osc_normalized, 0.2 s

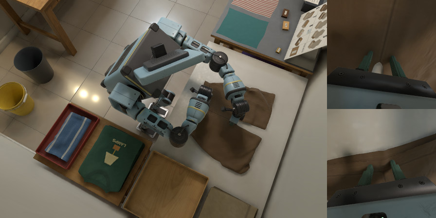R 427 15 15, 1 0 -100, -1 100 0, 49. L 643 19 15, 1 -1 -100, -1 100 -1, 49. Base. Camera 556 -629 1543, -21 31 -93, 88 47 -4

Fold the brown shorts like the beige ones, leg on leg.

[0.005, 0.004, 0.000, 0.000, 0.000, 0.000, -0.08, 0.001, 0.000, -0.003, 0.000, 0.000, 0.000, 0.11, 0.000, 0.000, 0.000]
